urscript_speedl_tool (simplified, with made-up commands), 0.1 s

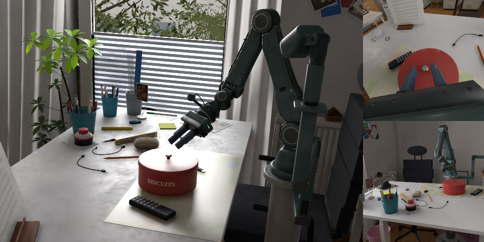R 6 513 1340, -71 57 -42, -51 0 86, 36. Camera 658, 2 31 95, 100 -5 0

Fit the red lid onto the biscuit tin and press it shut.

speedl(in_tool([0.089, -0.003, -0.156, 0.00, 0.00, 0.00]), a=5)
rq_move(119)
